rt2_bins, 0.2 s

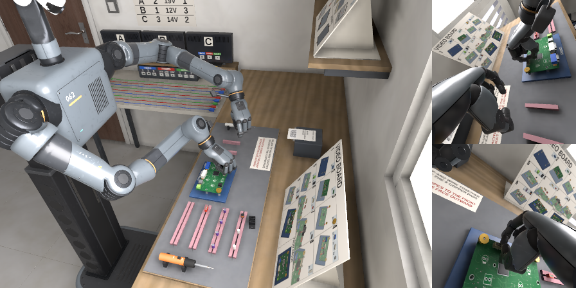R 514 139 847, 1 1 -100, 96 -27 1, 0, tips 17 40 106, 24 51 108, 6 44 68, -13 40 60. L 535 312 914, 0 0 -100, -55 83 0, 16, tips 17 -23 108, 26 -69 109, 6 -44 75, -13 -40 66. Base. Camera 752 -690 1653, -24 75 -61, 96 26 -6

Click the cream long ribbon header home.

0 128 128 136 128 128 128 255 128 128 128 128 128 128 128 128 126 128 129 127 128 128 128 128 128 128 212 128 128 128 128 128 128 128 128 128 128 128 128 128 128 128
